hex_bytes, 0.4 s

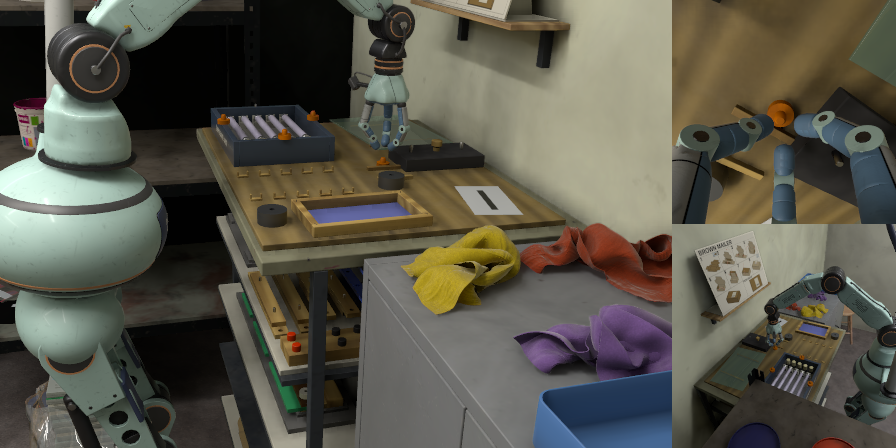R 118 431 1567, 0 100 0, 94 0 34, 21, tips 0 -18 146, 16 9 147, -16 9 146. Base. Camera 495, 1 37 93, 100 -3 0

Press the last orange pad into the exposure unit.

7F97F59518147DE800DA6800800800800800800800800800800800800
